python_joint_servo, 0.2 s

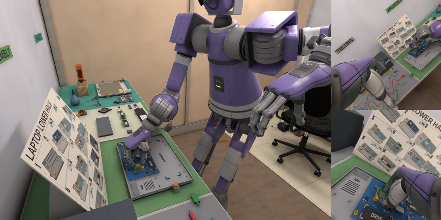R joints 41 3 -44 98 -15 -91 62, 482 7 37, 3 5 -100, 95 -33 1, 10, tips 15 29 124, 16 61 126, 7 45 63, -10 43 56. L joints 86 116 -58 127 112 -55 -14, 324 381 317, 0 0 -100, -90 44 0, 96, tips 15 12 123, 21 -106 124, 4 -106 125, -13 -107 122. Torso joints 476. Base. Camera 748 538 528, -54 -72 -43, -80 60 -1
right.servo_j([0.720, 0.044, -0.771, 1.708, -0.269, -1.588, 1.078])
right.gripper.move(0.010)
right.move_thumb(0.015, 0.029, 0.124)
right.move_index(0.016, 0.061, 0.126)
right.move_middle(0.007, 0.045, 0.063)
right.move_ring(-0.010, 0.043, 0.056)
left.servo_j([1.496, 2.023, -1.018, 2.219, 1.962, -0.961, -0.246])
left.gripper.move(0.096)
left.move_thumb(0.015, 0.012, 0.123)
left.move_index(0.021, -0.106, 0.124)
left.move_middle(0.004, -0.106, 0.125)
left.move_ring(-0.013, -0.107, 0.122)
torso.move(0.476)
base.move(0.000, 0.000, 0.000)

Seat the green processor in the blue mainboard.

right.servo_j([0.715, 0.045, -0.772, 1.699, -0.272, -1.576, 1.082])
right.gripper.move(0.000)
right.move_thumb(0.016, 0.042, 0.120)
right.move_index(0.018, 0.049, 0.121)
